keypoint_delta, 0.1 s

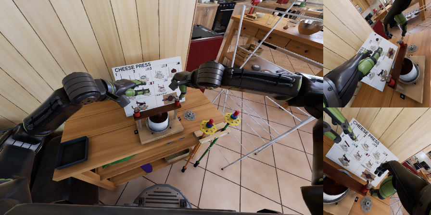R 77 362 415, -6 98 20, -35 -20 92, 47, tips 15 16 124, 24 78 125, 7 78 126, -10 40 66, -21 39 60. L -119 354 346, 10 98 19, -42 22 -88, 30, tips 67 -93 81, 23 -137 103, 4 -139 115, -18 -123 115, -38 -94 103. Base. Head 2 49. Camera 604, 0 75 66, 100 0 0

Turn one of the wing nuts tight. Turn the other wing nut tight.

R500500500502501496499499504t500500500i500500500m500500500r500500500l500500500 L500500500502499504498501496t493493495i501501501m500492493r500482487l497476486 B500500500 E499500
